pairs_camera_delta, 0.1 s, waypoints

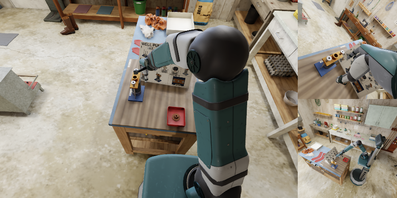R -29 -138 824, -6 54 84, -27 -82 51, 49, tips 15 3 124, 15 90 125, 6 43 74. Base. Head 6 56. Camera 925, 0 -56 -83

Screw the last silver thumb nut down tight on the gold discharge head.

position x=+3 y=+6 z=-9 rotation rx=-1.0 ry=+0.3 rz=-5.0 grip=+1 thumb thumb_x=+0 thumb_y=+0 thumb_z=+0 index index_x=+0 index_y=+1 index_z=+0 middle middle_x=+0 middle_y=+0 middle_z=+0 | base forward=+0 left=+0 turn_left=+0.0 | head pan=+0.0 tilt=-0.1
